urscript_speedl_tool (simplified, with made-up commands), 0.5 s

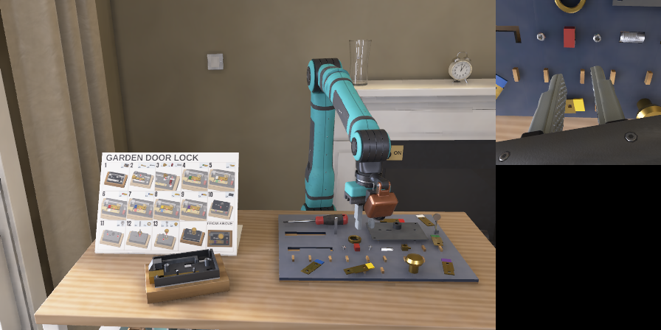R 304 575 1134, -1 100 0, 98 1 19, 26. Camera 681, -1 33 94, 100 3 0

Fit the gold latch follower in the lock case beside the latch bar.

speedl(in_tool([0.005, 0.196, 0.066, 0.00, 0.00, 0.37]), a=5)
rq_move(194)
